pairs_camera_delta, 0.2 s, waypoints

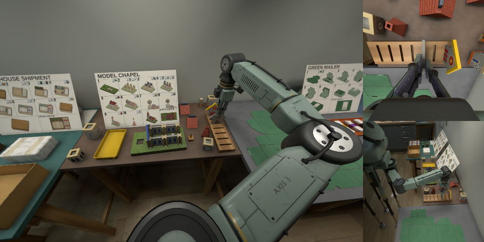R 200 -46 641, 0 73 68, -8 -68 73, 6. Base. Head -5 43. Camera 1346, 0 -73 -68

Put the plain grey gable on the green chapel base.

position x=+0 y=-4 z=-3 grip=-6
